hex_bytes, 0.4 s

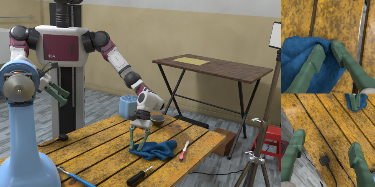R -298 379 1040, 76 64 12, 15 0 -99, 78. L 19 549 953, -16 84 -52, -95 0 30, 14. Camera 568, 2 31 95, 100 -7 0

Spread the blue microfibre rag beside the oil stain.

7FE8007FE7FF8008013728D7AEB89078A7378D1DCA
